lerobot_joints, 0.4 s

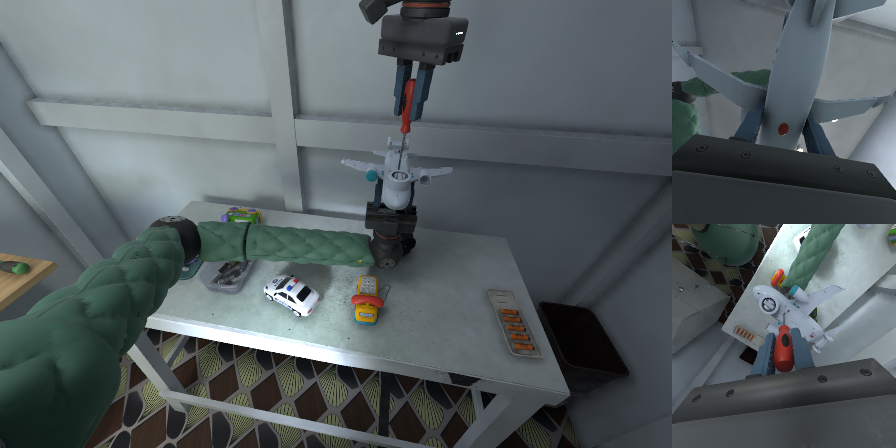R joints 136 31 -111 112 127 -81 110, 623 -27 546, 2 0 -100, 63 78 2, 22. L joints 66 27 -92 106 -114 -96 99, 650 -28 397, 0 0 100, 0 100 0, 51. Torso joints 665. Base. Head 9 39. Camera 148 13 684, 76 13 -64, 16 -99 0
{"right_j1.pos": 136.3, "right_j2.pos": 30.6, "right_j3.pos": -110.7, "right_j4.pos": 111.6, "right_j5.pos": 126.7, "right_j6.pos": -81.4, "right_j7.pos": 110.2, "right_grip.pos": 20, "left_j1.pos": 66.3, "left_j2.pos": 27.0, "left_j3.pos": -91.8, "left_j4.pos": 105.9, "left_j5.pos": -114.4, "left_j6.pos": -96.3, "left_j7.pos": 99.3, "left_grip.pos": 47, "t1.pos": 664.8, "forward.pos": 0.0, "left.pos": 0.0, "turn_left.pos": 0.0, "pan.pos": 9.4, "tilt.pos": 39.0}

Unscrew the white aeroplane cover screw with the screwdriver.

{"right_j1.pos": 139.0, "right_j2.pos": 29.6, "right_j3.pos": -114.1, "right_j4.pos": 111.4, "right_j5.pos": 128.9, "right_j6.pos": -79.0, "right_j7.pos": 129.8, "right_grip.pos": 0, "left_j1.pos": 66.3, "left_j2.pos": 26.9, "left_j3.pos": -91.8, "left_j4.pos": 105.9, "left_j5.pos": -114.4, "left_j6.pos": -96.3, "left_j7.pos": 99.4, "left_grip.pos": 38, "t1.pos": 664.7, "forward.pos": 0.0, "left.pos": 0.0, "turn_left.pos": 0.0, "pan.pos": 9.4, "tilt.pos": 39.0}
